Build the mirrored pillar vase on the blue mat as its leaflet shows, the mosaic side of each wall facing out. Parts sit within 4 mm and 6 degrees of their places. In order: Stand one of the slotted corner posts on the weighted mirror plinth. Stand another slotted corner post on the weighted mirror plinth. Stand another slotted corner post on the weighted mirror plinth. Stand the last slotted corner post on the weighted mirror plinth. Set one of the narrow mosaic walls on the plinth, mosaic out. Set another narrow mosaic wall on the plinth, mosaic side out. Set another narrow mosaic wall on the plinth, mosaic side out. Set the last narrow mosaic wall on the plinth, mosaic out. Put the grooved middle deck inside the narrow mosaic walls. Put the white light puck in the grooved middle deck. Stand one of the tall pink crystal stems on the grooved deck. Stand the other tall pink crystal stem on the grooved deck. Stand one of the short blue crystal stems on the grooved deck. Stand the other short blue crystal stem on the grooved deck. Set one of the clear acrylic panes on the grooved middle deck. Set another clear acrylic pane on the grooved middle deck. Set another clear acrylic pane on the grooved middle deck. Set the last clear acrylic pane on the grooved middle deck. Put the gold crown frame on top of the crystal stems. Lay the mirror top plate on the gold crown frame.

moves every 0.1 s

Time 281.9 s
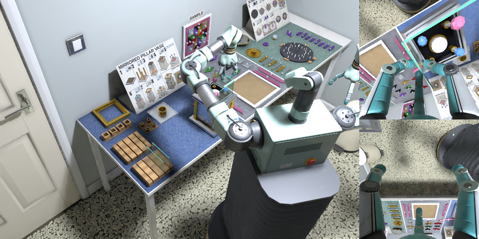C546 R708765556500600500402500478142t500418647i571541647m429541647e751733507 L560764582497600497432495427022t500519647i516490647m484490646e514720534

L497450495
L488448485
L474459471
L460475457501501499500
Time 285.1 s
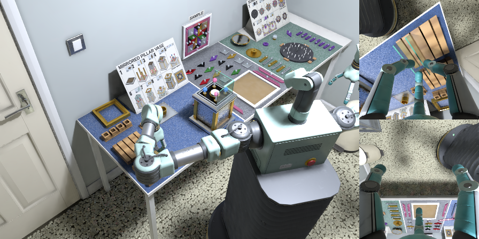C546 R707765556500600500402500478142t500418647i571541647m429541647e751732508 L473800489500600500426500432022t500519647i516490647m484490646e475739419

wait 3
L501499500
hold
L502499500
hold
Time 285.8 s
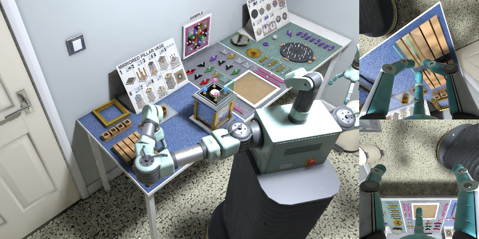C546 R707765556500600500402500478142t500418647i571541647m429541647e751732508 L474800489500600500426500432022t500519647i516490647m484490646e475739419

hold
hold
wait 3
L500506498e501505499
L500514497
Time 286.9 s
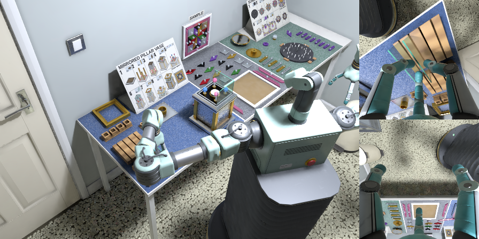C546 R707765556500600500402500478142t500418647i571541647m429541647e751732508 L474808489500600500426500432022t500519647i516490647m484490646e475740419

L501514499
hold
hold
hold
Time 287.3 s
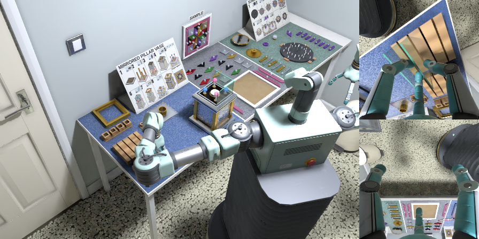C546 R707765556500600500402500478142t500418647i571541647m429541647e751732508 L474812489500600500426500432022t500519647i516490647m484490646e475740419

hold
Lt500495500i497502500m503502500
Lt500494500i496503500m504503500
Lt500494500
Lt500494500i496503500m504503500
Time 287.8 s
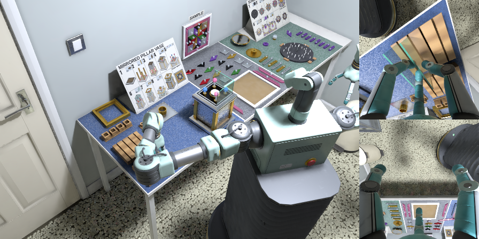C546 R707765556500600500402500478142t500418647i571541647m429541647e751732508 L474812489500600500426500432014t500514647i513492647m487492647e475740419

Lt500494500i496503500m504502500
Lt500494500i496502500m504502500
Lt500499499i495503500m505503500
Li494503500m500500499
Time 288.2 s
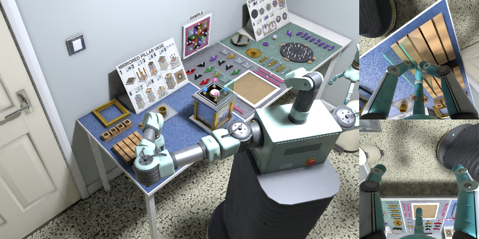C546 R707765556500600500402500478142t500418647i571541647m429541647e751732508 L474811489500600500426500432007t500510648i510494648m490494647e475740419

Li494504499
Lt500494498i497503498m504503498
Lt500490496i493505494m510506496
Lt500486494i488508491m514509493
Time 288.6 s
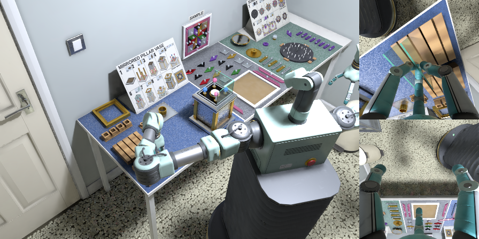C546 R707765556500600500402500478142t500418647i571541647m429541647e751732508 L474812489500600500426500432003t500510647i507495647m492495646e475740419

L500497499t500487493i487509490m513509492
L500487499
L500475499i488510491
L501458499501502500500
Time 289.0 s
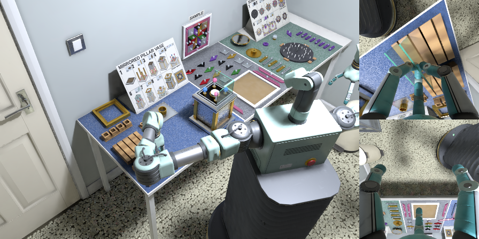C546 R707765556500600500402500478142t500418647i571541647m429541647e751732508 L474809489500600500426500432000t500509647i506495646m494495646e475740419

L501444499500504500500
L502433500500510500500e499494502
L504429503500516500500
L511432514500521500500
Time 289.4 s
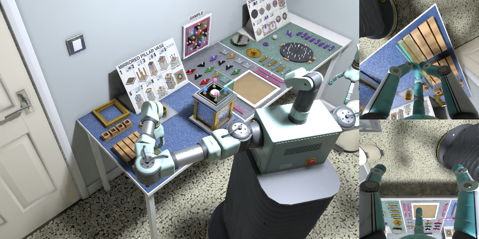C546 R707765556500600500402500478142t500418647i571541647m429541647e751732508 L474791489499600501421500438000t500509647i506495646m494495646e475738418

L519440526500523501500
L528450538500524501500i489510492
L534458547500524501500
L537463552500524501500
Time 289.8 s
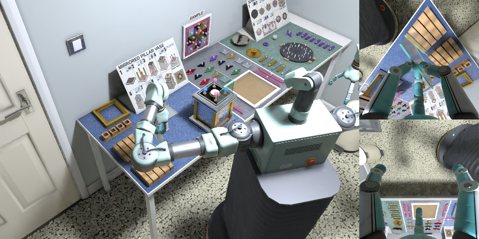C546 R707765556500600500402500478142t500418647i571541647m429541647e751732508 L480775498499600501409499459000t500509647i506495646m494495646e470735431

L538465554500524500500
L539466554500523500500
L539466554500523500500
L539466554500523501500i490510493m511510492e504479577
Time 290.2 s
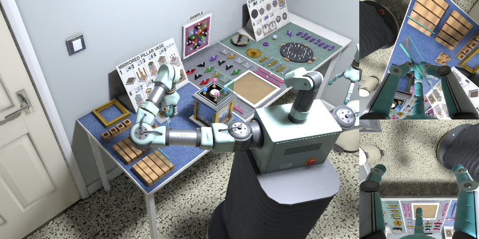C546 R707765556500600500402500478142t500418647i571541647m429541647e751732508 L491765515499600501402499483000t500509647i506495646m494495646e467733454

L539466555500523501500e510472575
L539466555500523501500e515464569
L539466554500523501500
L539466554501523501500
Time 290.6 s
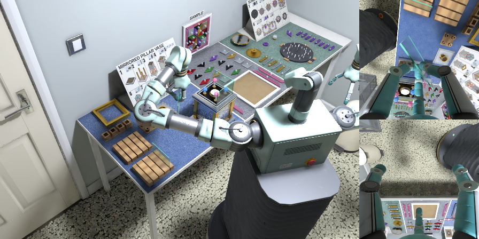C546 R707765556500600500402500479142t500418647i571541647m429541647e751732508 L503755532498600501400498507000t500509647i506495647m494495646e471724476

L538466554501523501500
L539466554501523501500
L538466554501523501500
L538466554501523501500
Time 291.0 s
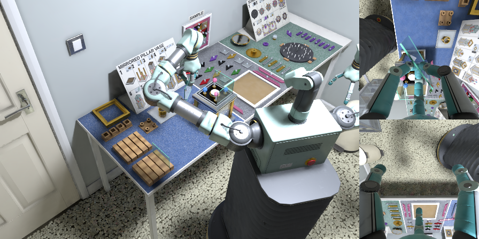C546 R707765556500600500402500478142t500418647i571541647m429541647e751732507 L515745549498600502405497531000t500509647i506495647m494495646e479713494

L538466554500523501500
L538466554500523501500
L538467554500523501500
L536469551501523501500t501487494i491510493
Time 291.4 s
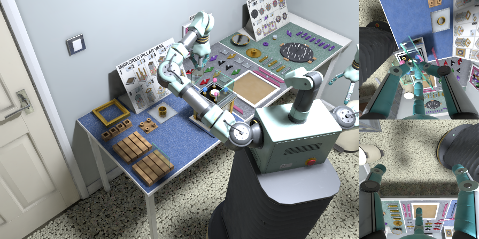C546 R708765556500600500402500478142t500418647i571541647m429541647e751732507 L526735566497600502415497552000t500509647i506495647m494495646e493702509

L533472547501522501500
L526481536501517501500t501487493
L518491526501511500500
L510498514
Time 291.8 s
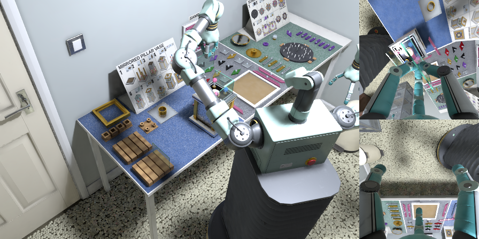C546 R708765556500600500402500479142t500418647i571541647m429541647e751732507 L535729579497600502427496568000t500509647i506495647m494495646e507695518

hold
L501500501501501500500
L500499499
hold
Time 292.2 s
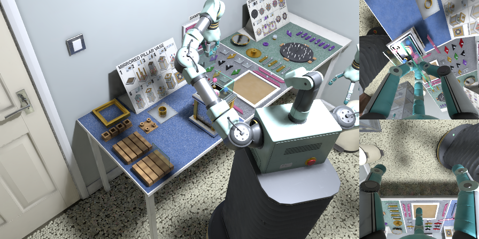C546 R707765556500600500402500478142t500418647i571541647m429541647e751732507 L536729581497600503428496570000t500509647i506495647m494495646e509696520

hold
Lt501487493m510510492
Lt501487493
L498499498t501487493
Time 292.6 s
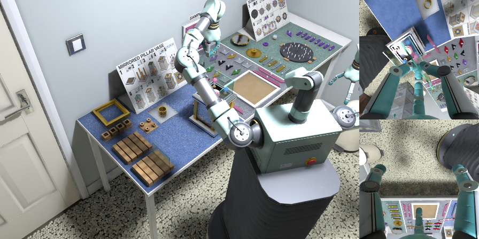C546 R708765556500600500402500479142t500418647i571541647m429541647e751732507 L536729581497600503429495570000t500509647i506495647m494495646e509696520

Lt501487492
Lt501487492
Lt501487492
Lt502487493
Lt502487493
Lt502487493
Lt502487493m509510493
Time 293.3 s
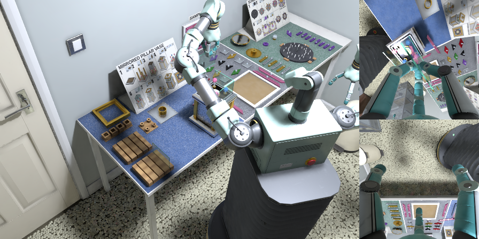C546 R708765556500600500402500478142t500418647i571541647m429541647e751732507 L536729581497600503429495570000t500509647i507496646m494496646e509696520

Lt502487493
Lt502487493
Lt502487493
Lt502487493
Lt502487493
Lt502487493
Lt502487493
Lt502487493
L499500498t502487493
L499508499500500501500t502487493
L499519499499499501500t502487493
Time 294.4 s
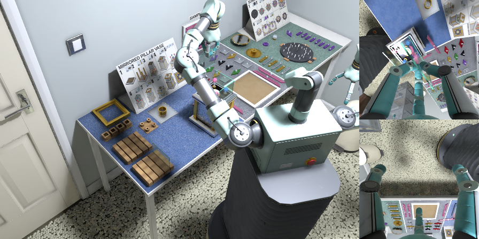C546 R708765556500600500402500478142t500418647i571541647m429541647e751732507 L536730581496600503429495570000t500509647i507496646m494496646e508696520

L500533500498499502500t502487493
L500545501497499503500t502487493
L501551502497499504500t502487493
L501551502497499504500t502487493m509510492
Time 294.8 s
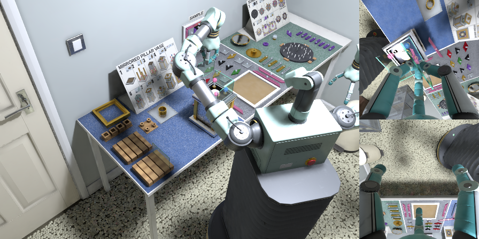C546 R708765556500600500402500478142t500418647i571541647m429541647e751732507 L536743582493600500428495569000t500509647i506496646m494496646e506703522

L501543501497499503500t502487493
L501534499498499502500t502487493
L502525497t502487493
L503519496t502487493i492510494
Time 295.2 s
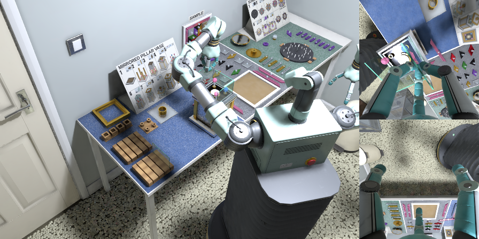C546 R708765556500600500402500478142t500418647i571541647m429541647e751732507 L537754582491600498427495569000t500509647i506496646m494496645e505710525

L503515496t502487493
L502512496t502487493e498514503
L501508497t502487493
L500504497t502487493
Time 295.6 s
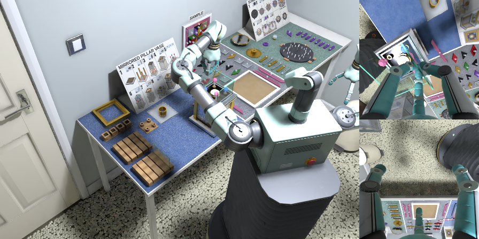C546 R708765556500600500402500479142t500418647i571541647m429541647e751733507 L538758581491600498427495569000t500509647i507496646m494496645e504714525

Lt502487493
Lt502487493
Lt502487493
L499499499t502487493
Lt502487493
L499501499t502487493
L500503499t502487493
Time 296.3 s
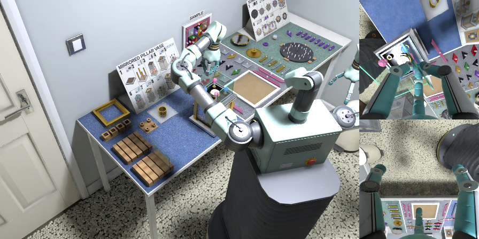C546 R708765556500600500402500479142t500418647i571541647m429541647e751733507 L538759581491600498427495568000t500509647i507496646m494496645e504714525

L500505499t502487493
L500506499t502487493
L501504500t502487493
L502503501t502487493
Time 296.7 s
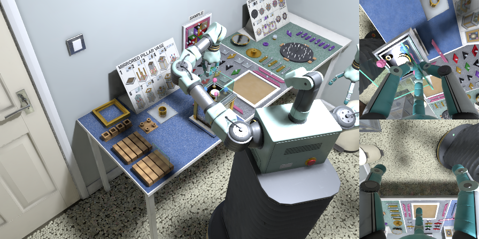C546 R708765556500600500402500478142t500418647i571541647m429541647e751733507 L538761581491600498427495569000t500509647i507496646m494496645e504716525

Lt502487493
Lt502487493
L500500499501500499500t502487493
L498501498502500498500t502487493
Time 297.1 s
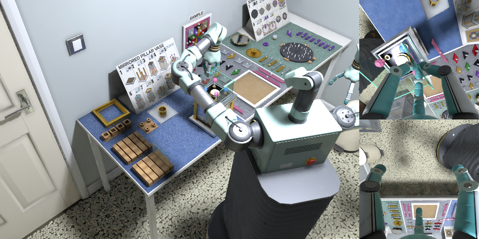C546 R708765556500600500402500478142t500418647i571541647m429541647e751733507 L539761582491600498427495568000t500509647i507496646m494496645e504716526

L497502496504500497500t502487493m509511492
L496502495504500496500t502487493
L496502495504500496500t502487493i492509494
L496503496503500496500t502487493
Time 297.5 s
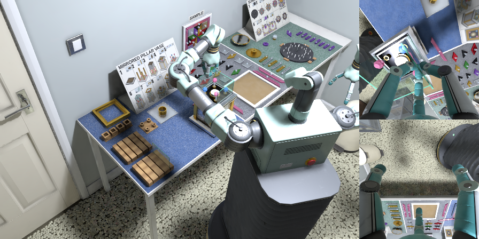C546 R708765556500600500402500478142t500418647i571541647m429541647e751733507 L538762581494600501427495568000t500510647i506496646m494496645e501718524

L497504497503500497500t502487493
L497505497t502487493
L498506497t502487493
L497507497t502487493
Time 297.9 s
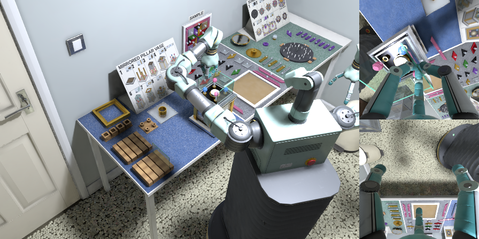C546 R708765556500600500402500478142t500418647i571541647m429541647e751733507 L537764581497600504427495568000t500510647i506496646m494496645e499721523

L498506497t502487493
Lt502487493
Lt502487493
Lt502487493
Lt502487493
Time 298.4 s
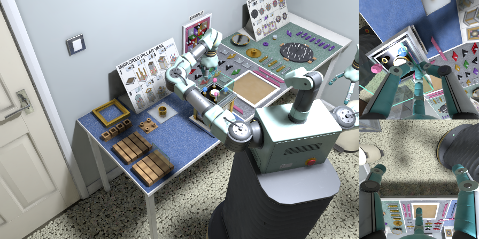C546 R708765556500600500402500479142t500418647i571541647m429541647e751733507 L537765580497600504427495568000t500510647i506496646m494496645e498722522

Lt502487493
Lt501490495i494507496m507508495
Lt500497499i498502499m502503499
Lt500501500i501500500m499500500
Lt500502500i502499500m498499500
Lt500503499i503498499m497498499
Lt500504500i504498500m496498500
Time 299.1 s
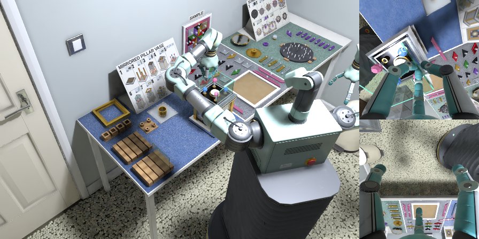C546 R708765556500600500402500478142t500418647i571541647m429541647e751733507 L537766580497600504427495568006t500513647i508494646m492494645e498722522

Lt500508499i509495500m491496500
Lt500506500i508496500m493497501
Lt500503500
Li502499500m498499501
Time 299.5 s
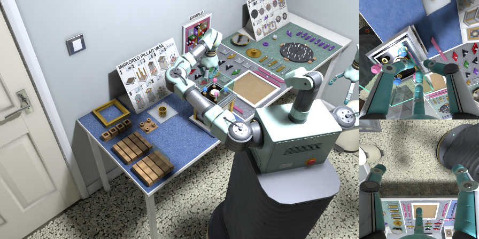C546 R708765556500600500402500478142t500418647i571541647m429541647e751733507 L537766580497600504427495568021t500519647i516490646m485491646e498722522

L499497499
L499488498
L497477496500501500500
L490470484500507500500
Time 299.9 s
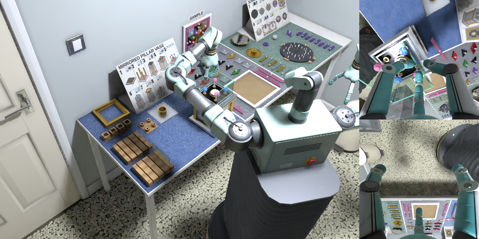C546 R708765556500600500402500478142t500418647i571541647m429541647e751733507 L537762580497600504427495569022t500519647i516490646m484491646e498721522

L480470470499514500500
L470478454499521500500
L462488444499526500500
L459499439499529500500
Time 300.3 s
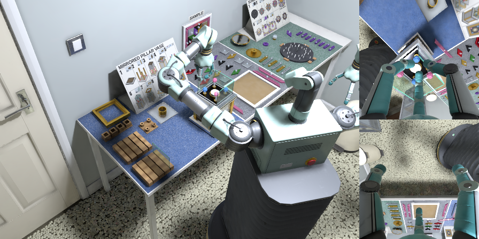C546 R708765556500600500402500479142t500418647i571541647m429541647e751733507 L528756567497600504443495582022t500519647i516490646m484491646e491716513

L458506438498531500500
L459516439498532501500
L461524441498532501500
L462531442498531500500
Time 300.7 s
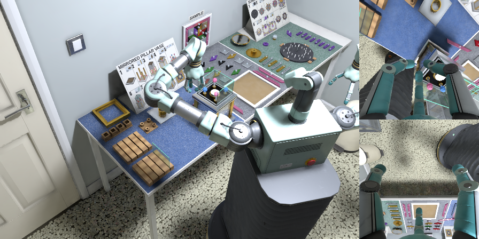C546 R708765556500600500402500478142t500418647i571541647m429541647e751733507 L516761549498600503473496596022t500519647i516490646m484491646e478718495

L463535444498531500500
L463537444498531500500
L463538445499531500500
L463538445499531500500
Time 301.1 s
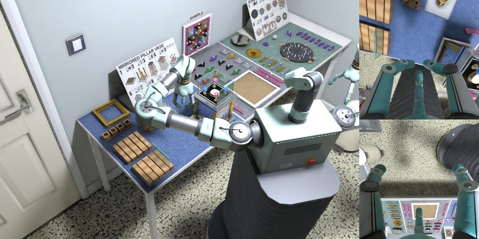C546 R707765556500600500402500478142t500418647i571541647m429541647e751733507 L505772533499600503505498600022t500519647i516490646m484491646e470725475

L464538445499531500500
L464538445499531500500
L464538445499531500500
L464538445499531500500
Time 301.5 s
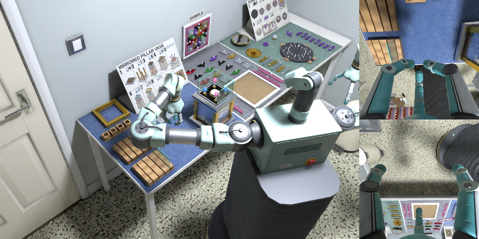C546 R707765556500600500402500478142t500418647i571541647m429541647e751732507 L494784517499600502537498593022t500519647i516490646m484491646e467733454

L464538446499531500500
L465537447499530500500
L467534450499529501500
L472529457499524501500
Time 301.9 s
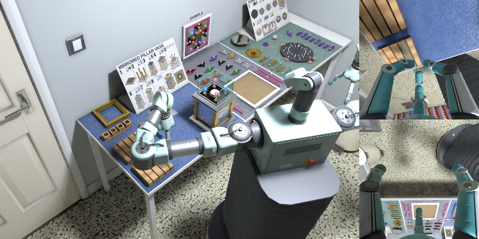C546 R707765556500600500402500478142t500418647i571541647m429541647e751732508 L483795501500600501563499577022t500519647i516490646m484491646e470739433

L478522466499519501500
L486514478500512500500
L493506488500507500500
hold
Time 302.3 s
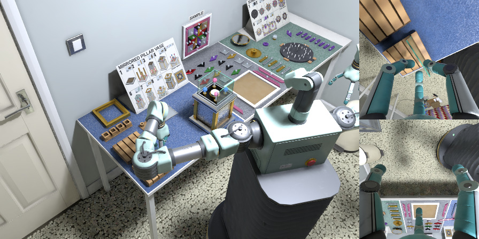C546 R707765556500600500402500478142t500418647i571541647m429541647e751732508 L479800494500600501573499568022t500519647i516490646m484491646e473740424

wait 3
L500499499
hold
hold
L501499500
hold
hold
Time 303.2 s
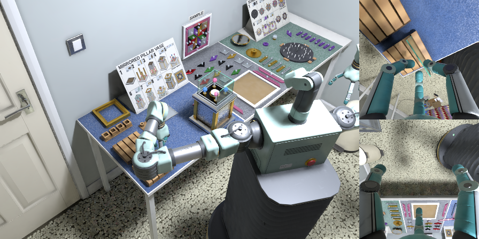C546 R707765556500600500402500478142t500418647i571541647m429541647e751732508 L479800494500600501574500568022t500519647i516490646m484491646e473740424

hold
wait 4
L501507498
L502515498
L502523497
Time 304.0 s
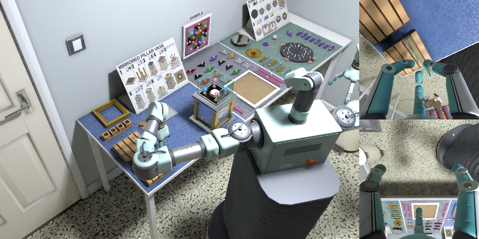C546 R707765556500600500402500478142t500418647i571541647m429541647e751732508 L479802494500600501574500568022t500519647i516490646m484491646e473740424

L502526498
L501525498
L501521499
L500514499
